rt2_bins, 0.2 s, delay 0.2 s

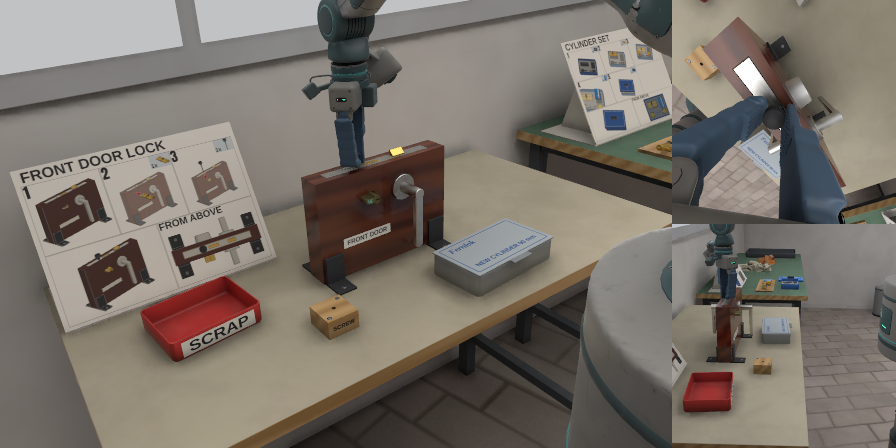R 743 -23 1005, 0 0 -100, 68 -73 0, 23. Camera -143 516 1379, 79 -43 -44, -51 -86 -7

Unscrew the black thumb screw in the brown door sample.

0 128 132 128 128 129 220 254
